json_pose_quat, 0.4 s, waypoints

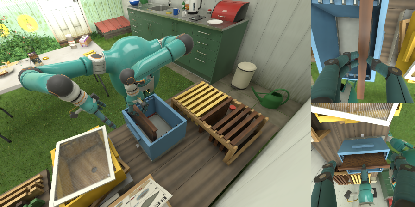R 451 -249 1059, -9 36 -93, -97 -22 1, 126, tips 0 -75 146, 12 74 146, -12 74 146. L 415 -94 969, 0 5 -100, 25 -97 -5, 15, tips 0 16 144, 12 -17 146, -12 -17 146. Base. Camera 933 -159 1528, -68 21 -70, 37 93 -8
{"right": {"position": [0.451, -0.249, 1.059], "rotation": [0.116, -0.767, 0.612, 0.151], "gripper": 0.126, "thumb": [0.000, -0.075, 0.146], "index": [0.012, 0.074, 0.146], "middle": [-0.012, 0.074, 0.146]}, "left": {"position": [0.415, -0.094, 0.969], "rotation": [0.026, -0.992, -0.126, -0.003], "gripper": 0.015, "thumb": [0.000, 0.016, 0.144], "index": [0.012, -0.017, 0.146], "middle": [-0.012, -0.017, 0.146]}, "base": [0.000, 0.000, 0.000]}

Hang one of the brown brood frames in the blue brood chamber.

{"right": {"position": [0.451, -0.249, 1.060], "index": [0.012, 0.074, 0.147]}, "left": {"position": [0.416, -0.094, 0.913], "rotation": [0.025, -0.992, -0.126, -0.003], "gripper": 0.001, "thumb": [0.000, -0.013, 0.128], "index": [0.012, 0.007, 0.134], "middle": [-0.012, 0.007, 0.135]}}
